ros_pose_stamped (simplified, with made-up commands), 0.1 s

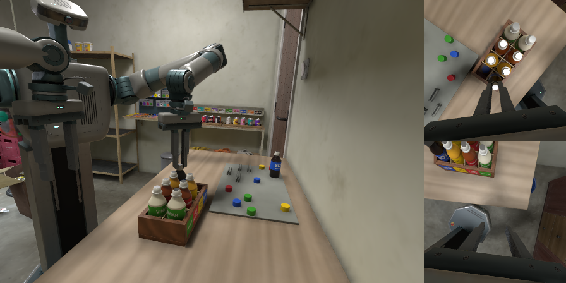R 410 -155 979, 0 0 -100, 40 -92 0, 60. L 520 140 943, 0 0 -100, -37 -93 0, 19. Base. Camera 978 -325 1180, -56 79 -24, 81 59 4
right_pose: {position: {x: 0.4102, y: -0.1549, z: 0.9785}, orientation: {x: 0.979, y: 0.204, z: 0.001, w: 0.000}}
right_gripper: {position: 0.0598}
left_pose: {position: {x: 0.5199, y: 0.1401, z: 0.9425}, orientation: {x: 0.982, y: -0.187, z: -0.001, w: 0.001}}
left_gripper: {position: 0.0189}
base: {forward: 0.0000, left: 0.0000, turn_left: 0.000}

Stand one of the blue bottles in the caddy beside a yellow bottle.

right_pose: {position: {x: 0.4101, y: -0.1550, z: 0.9786}, orientation: {x: 0.979, y: 0.204, z: 0.001, w: 0.000}}
left_pose: {position: {x: 0.5199, y: 0.1400, z: 0.9351}, orientation: {x: 0.982, y: -0.186, z: 0.002, w: -0.001}}
left_gripper: {position: 0.0349}
base: {forward: 0.0000, left: -0.0001, turn_left: 0.000}
